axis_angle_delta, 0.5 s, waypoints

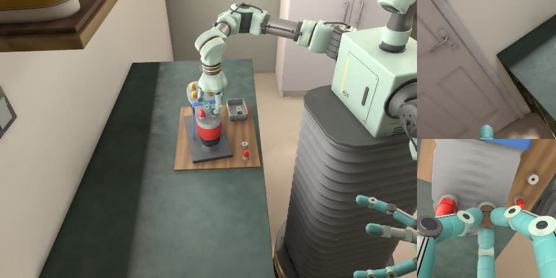R 507 -184 223, 0 0 -100, -94 33 0, 10, tips 0 -13 146, 11 7 146, -11 6 146. L 359 478 370, 89 -45 -7, -45 -89 -2, 142, tips 0 82 147, 71 -41 147, -71 -41 147. Base. Camera 679 778 927, -11 -75 -65, -98 20 -6

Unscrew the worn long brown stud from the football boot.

right position: 0.0 0.0 0.0; rotation: 0.00 -0.01 1.00 70.4; gripper: 0.0; thumb: 0.0 1.0 -0.5; index: -1.3 -0.7 -0.7; middle: 1.3 -0.7 -0.7
left position: 0.0 0.0 0.0
base: 0.0 0.0 0.0
